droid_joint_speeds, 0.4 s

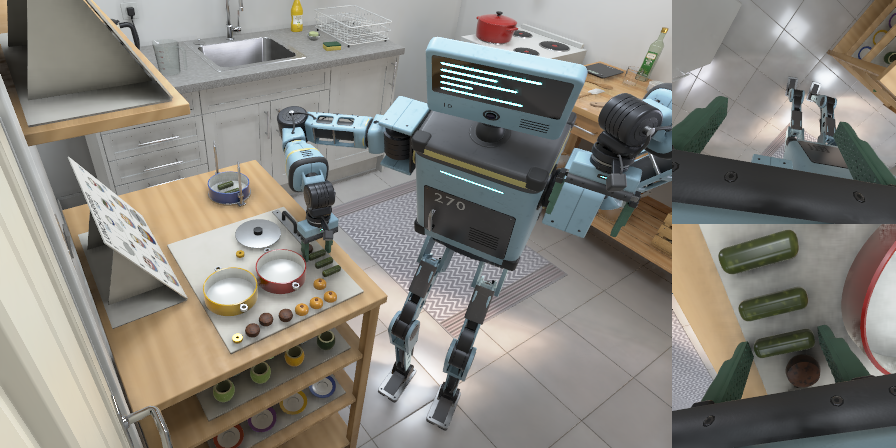R joints 95 79 -88 133 -103 81 -11, 341 -343 26, 0 0 -100, 91 -41 0, 68. L joints 18 140 40 105 147 -97 41, 341 265 434, 0 0 -100, 0 -100 0, 110. Torso joints 439. Base. Camera 1240 226 970, -69 -39 -62, -53 84 6

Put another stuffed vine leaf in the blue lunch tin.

[-0.02, 0.00, -0.01, -0.01, -0.02, -0.02, -0.01, 0.39, 0.00, 0.00, 0.00, 0.00, 0.00, 0.00, 0.00, 0.00, 0.000, 0.000, 0.000, 0.000]
